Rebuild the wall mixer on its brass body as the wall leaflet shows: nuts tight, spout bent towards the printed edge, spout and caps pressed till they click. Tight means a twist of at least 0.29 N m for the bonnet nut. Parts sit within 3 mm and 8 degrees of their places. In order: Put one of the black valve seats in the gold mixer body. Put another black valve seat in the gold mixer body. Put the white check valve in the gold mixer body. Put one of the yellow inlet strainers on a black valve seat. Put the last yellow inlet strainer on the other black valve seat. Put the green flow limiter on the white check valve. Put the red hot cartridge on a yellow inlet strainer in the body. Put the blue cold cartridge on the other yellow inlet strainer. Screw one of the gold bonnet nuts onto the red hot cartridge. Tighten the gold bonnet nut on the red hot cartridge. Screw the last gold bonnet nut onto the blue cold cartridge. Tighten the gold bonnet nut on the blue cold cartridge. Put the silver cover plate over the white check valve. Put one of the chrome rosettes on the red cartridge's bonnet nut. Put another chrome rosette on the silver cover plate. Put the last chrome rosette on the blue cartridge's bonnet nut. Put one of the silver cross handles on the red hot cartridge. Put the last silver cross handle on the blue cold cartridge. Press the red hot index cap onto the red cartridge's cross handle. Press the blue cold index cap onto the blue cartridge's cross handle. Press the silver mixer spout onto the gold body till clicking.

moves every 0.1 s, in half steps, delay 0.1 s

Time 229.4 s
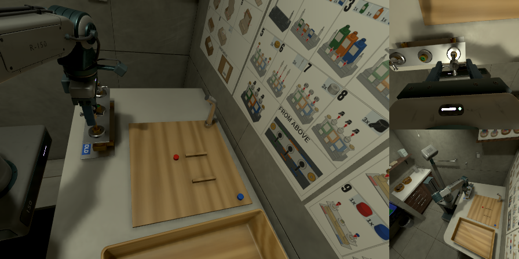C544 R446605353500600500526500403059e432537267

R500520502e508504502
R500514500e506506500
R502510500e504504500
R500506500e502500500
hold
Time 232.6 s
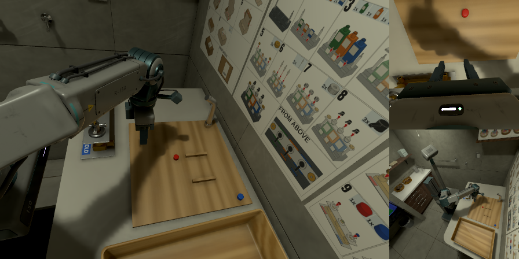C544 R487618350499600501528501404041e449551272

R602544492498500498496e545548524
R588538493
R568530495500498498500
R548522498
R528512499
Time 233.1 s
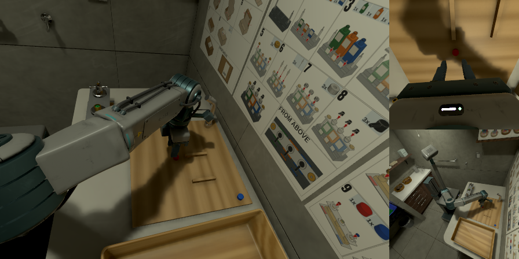C544 R508627349499600500528500404037e459561278

R512504498
R504500500500500498497
hold
R500500500500500500500
hold
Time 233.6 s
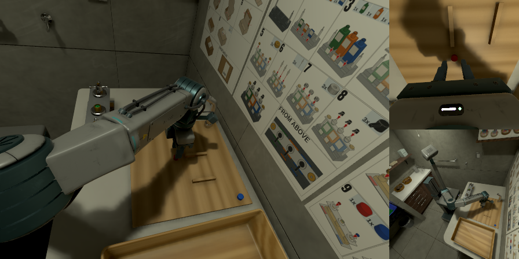C544 R510628349500600500528500404034e459561278

hold
R502516500
R504530500502500500500
R502534500
R500528500
R500520500
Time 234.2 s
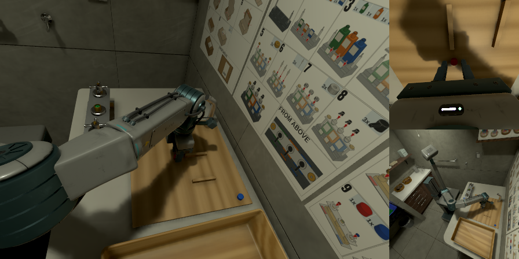C544 R510634349500600501528501404034e460564277

R500514500
R500508500
hold
hold
R500498500500500500475
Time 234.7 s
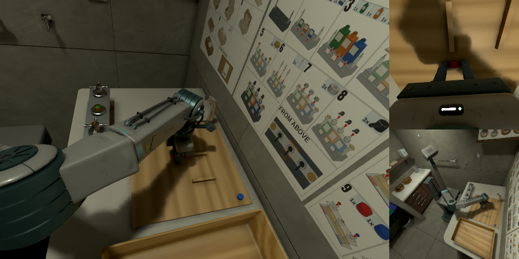C544 R510636349500600501528501404034e461565277

hold
hold
hold
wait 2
R498482500
R492466506
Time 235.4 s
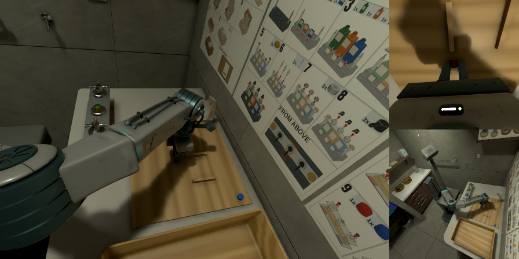C544 R510635349500600501528501404018e461564278

R469462521
R444468538
R424466553e488468512
R412464563e489468518
R405464566502500500500
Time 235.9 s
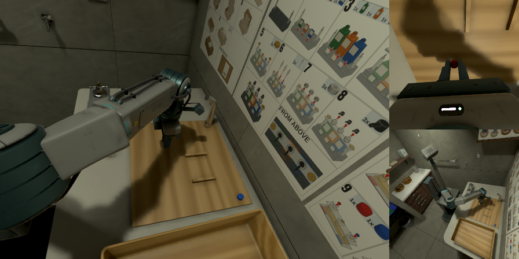C544 R492624361501600501529501404018e457556280

R403466566
R403466564
R405464566e490464542
R405464566e490466546
R403466566e488466550
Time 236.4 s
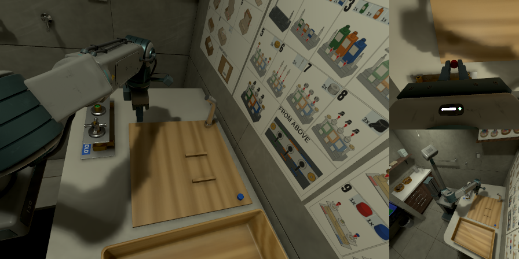C544 R469616376501600501528501404018e454545290

R403466566e488466554
R403464566e486466557
R405466564e484468561
R410466563e482470561
R422470555e482474555
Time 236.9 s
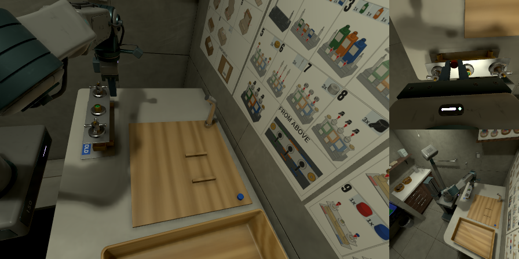C544 R442607395500600501529501404018e449536306

R434476545e484480547
R451484532e489488536
R467488521e491492524
R484494511e496496512
Re498498504
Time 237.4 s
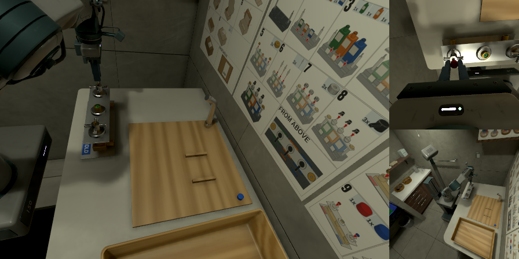C544 R432603401500600501529501404018e446533315

hold
hold
R500512498
R500524498498500500500
R500526498
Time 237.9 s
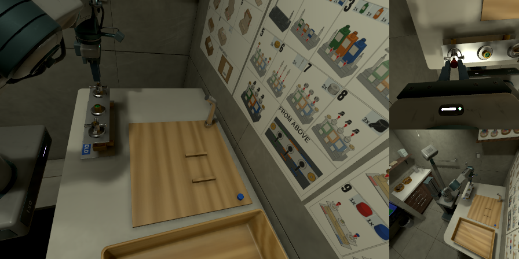C544 R432606401500600501528501404018e447533315

R500520500
R500512500
R500508500
R500506500
hold
